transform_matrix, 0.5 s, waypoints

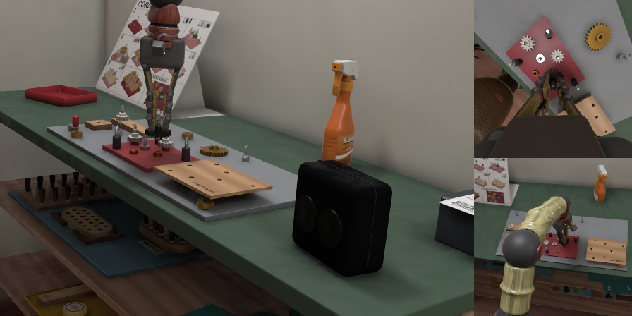R 600 39 101, -1 0 -100, 91 -42 -1, 14. Base. Camera 68 -1362 435, 44 86 -26, 89 -44 7
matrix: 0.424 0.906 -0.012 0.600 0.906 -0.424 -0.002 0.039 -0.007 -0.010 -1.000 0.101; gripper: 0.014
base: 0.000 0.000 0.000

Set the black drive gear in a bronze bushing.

matrix: 0.424 0.906 -0.007 0.598 0.906 -0.424 -0.004 0.038 -0.007 -0.005 -1.000 0.088; gripper: 0.008
